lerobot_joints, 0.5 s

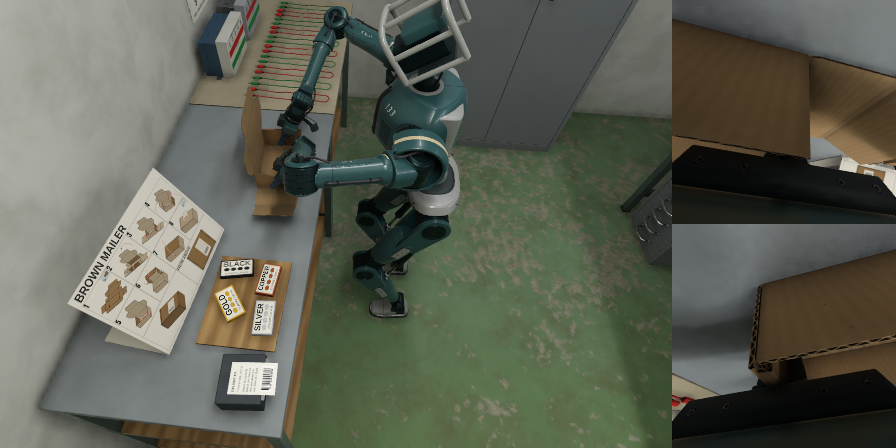R joints 103 32 -125 109 -118 53 -96, 503 -130 881, 44 4 -90, -9 100 0, 9. L joints 101 23 -123 112 -128 66 -72, 489 90 885, 55 5 -83, -8 100 0, 2. Torso joints 388. Base. Camera 186 1009 1965, 5 -58 -81, -100 -10 0
{"right_j1.pos": 103.5, "right_j2.pos": 32.5, "right_j3.pos": -125.2, "right_j4.pos": 108.9, "right_j5.pos": -117.6, "right_j6.pos": 53.4, "right_j7.pos": -95.9, "right_grip.pos": 8, "left_j1.pos": 101.2, "left_j2.pos": 23.3, "left_j3.pos": -123.2, "left_j4.pos": 112.0, "left_j5.pos": -128.1, "left_j6.pos": 65.5, "left_j7.pos": -71.8, "left_grip.pos": 2, "t1.pos": 388.5, "forward.pos": 0.0, "left.pos": 0.0, "turn_left.pos": 0.0}

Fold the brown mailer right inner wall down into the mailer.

{"right_j1.pos": 102.8, "right_j2.pos": 32.5, "right_j3.pos": -125.5, "right_j4.pos": 109.5, "right_j5.pos": -120.2, "right_j6.pos": 53.5, "right_j7.pos": -94.1, "right_grip.pos": 7, "left_j1.pos": 107.5, "left_j2.pos": 25.9, "left_j3.pos": -119.9, "left_j4.pos": 116.7, "left_j5.pos": -121.5, "left_j6.pos": 68.1, "left_j7.pos": -75.0, "left_grip.pos": 8, "t1.pos": 387.2, "forward.pos": -0.1, "left.pos": 0.1, "turn_left.pos": 0.0}
